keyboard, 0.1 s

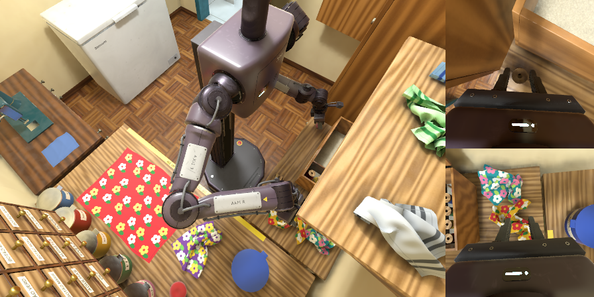R 256 864 89, 39 87 -31, -62 0 -79, 37. L 501 1001 600, 36 93 -11, -31 0 -95, 42. Base. Camera 1879, -3 91 41, 100 4 0

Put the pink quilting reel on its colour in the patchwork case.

L> a1 f1
